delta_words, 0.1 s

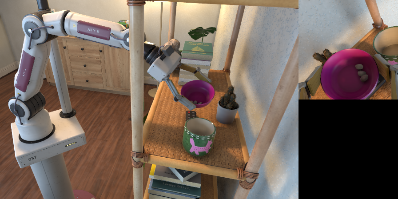R 172 347 596, 79 54 -30, -53 35 -77, 107. Camera 1596, 1 53 85, 100 -2 0

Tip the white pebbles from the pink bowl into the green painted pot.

R right 3 up 2 near 10 tipaway 1 cw 1 tipright 1 close 6
